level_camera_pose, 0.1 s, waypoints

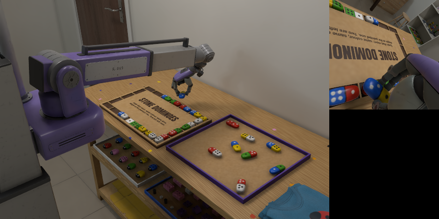R 36 803 1572, 3 99 11, -98 1 18, 24, tips 15 28 122, 23 67 123, 7 67 122, -8 28 64, -17 31 57. Base. Camera 883, -3 49 87, 100 6 0
R509701643503599511402501518024t500500500i500500500m500500500r500500500l500500500 B500500500

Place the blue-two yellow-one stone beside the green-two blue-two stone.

R491704661497599512404501472009t501511497i499494499m500494498l501499501 B500501500
